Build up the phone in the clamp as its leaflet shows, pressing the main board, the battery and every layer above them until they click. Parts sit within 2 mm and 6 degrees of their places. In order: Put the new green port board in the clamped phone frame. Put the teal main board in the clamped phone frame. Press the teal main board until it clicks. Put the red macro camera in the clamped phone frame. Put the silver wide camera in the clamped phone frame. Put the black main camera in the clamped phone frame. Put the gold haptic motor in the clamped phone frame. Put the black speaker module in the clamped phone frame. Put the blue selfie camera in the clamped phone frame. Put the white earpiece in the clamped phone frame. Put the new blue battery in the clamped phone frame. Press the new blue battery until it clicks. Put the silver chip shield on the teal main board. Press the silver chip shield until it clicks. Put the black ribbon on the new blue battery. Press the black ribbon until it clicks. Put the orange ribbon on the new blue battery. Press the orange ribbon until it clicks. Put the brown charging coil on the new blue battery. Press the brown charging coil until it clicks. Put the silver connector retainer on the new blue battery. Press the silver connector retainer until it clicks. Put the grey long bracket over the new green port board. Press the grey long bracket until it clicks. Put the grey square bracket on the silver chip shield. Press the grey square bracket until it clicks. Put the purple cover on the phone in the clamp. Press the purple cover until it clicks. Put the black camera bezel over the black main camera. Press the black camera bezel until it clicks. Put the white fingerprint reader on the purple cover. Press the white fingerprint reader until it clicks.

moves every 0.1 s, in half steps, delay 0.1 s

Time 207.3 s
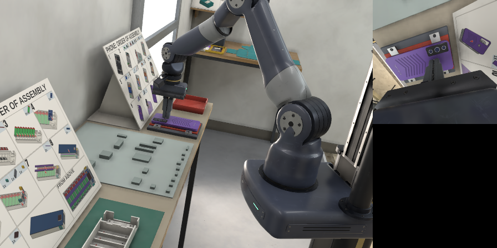C523 R501638592499600500402499519002e546524546

R502518499
hold
R502512499
R502504499
R502502499
hold
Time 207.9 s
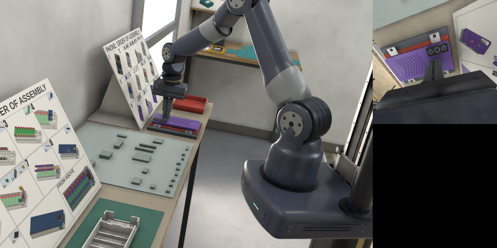C523 R501638592499600499402499519002e546524546

hold
R502480499500500500540
R505458497500500500540
R514436488500500500540
R526428478500500500539
R534434472
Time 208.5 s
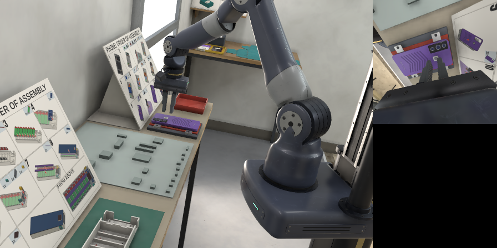C523 R503628590499600499402500519025e552517540

R538450467
R531464472499500498500
R523476480
R513488491
hold
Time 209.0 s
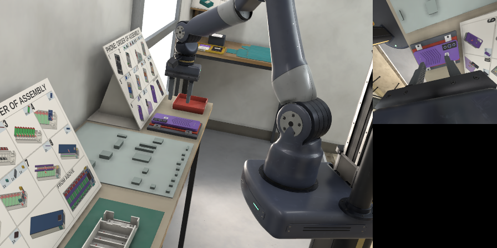C523 R511617584500600499402500519050e559510533

hold
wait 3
R499500498
hold
hold
hold
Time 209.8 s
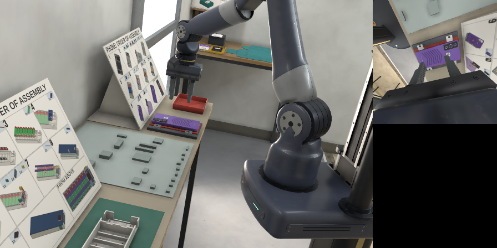C523 R511617583500600499402500519050e559510533

hold
hold
hold
hold
hold
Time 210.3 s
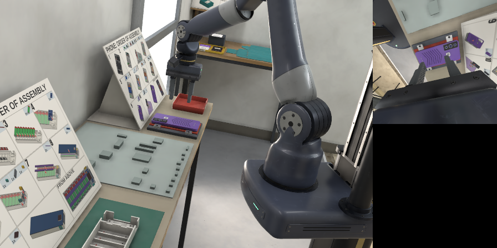C523 R511617584500600499402500519050e559510533

hold
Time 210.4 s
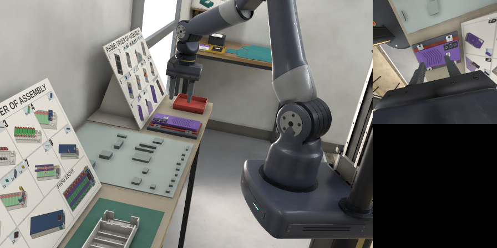C523 R511617584500600499402500519050e559510533

hold
hold
hold
hold
hold
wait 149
done
